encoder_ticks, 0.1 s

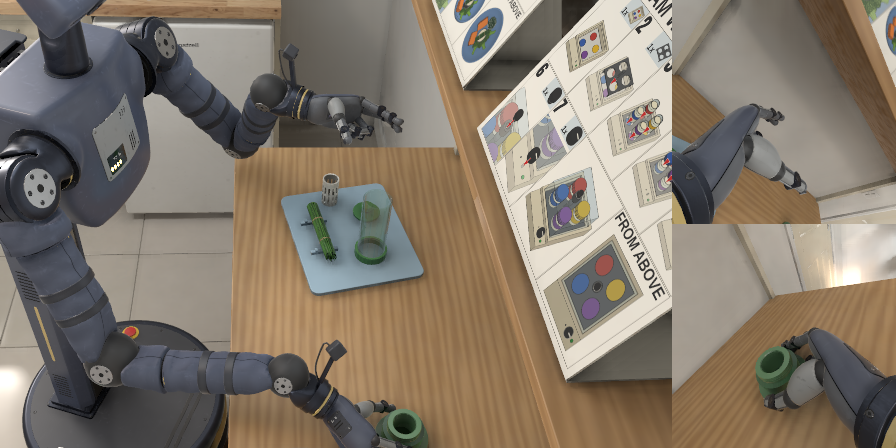R joints 25 13 -12 77 -8 -39 97, 734 -251 29, 71 46 -53, 54 -84 0, 80, tips 15 -1 124, 23 96 127, 6 94 125, -10 40 66, -21 40 60. L joints 26 21 -18 137 -3 -74 120, 558 152 343, 77 -64 -4, -64 -77 9, 96, tips 15 12 123, 23 -106 124, 6 -106 125, -10 -40 66, -22 -39 60. Torso joints 726. Base. Camera 730 -928 1175, -14 70 -70, 96 27 7
2336,2199,1913,2929,1957,1606,3153,80,15,-1,124,23,96,127,6,94,125,-10,40,66,-21,40,60,2344,2289,1842,3606,2018,1202,3419,96,15,12,123,23,-106,124,6,-106,125,-10,-40,66,-22,-39,60,726,0,0,2048

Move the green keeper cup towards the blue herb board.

2336,2199,1913,2929,1957,1606,3153,77,15,5,124,24,103,125,6,91,125,-10,40,66,-21,39,60,2344,2289,1842,3606,2018,1202,3419,96,15,12,123,23,-106,124,6,-106,125,-11,-40,67,-21,-39,60,726,0,0,2048
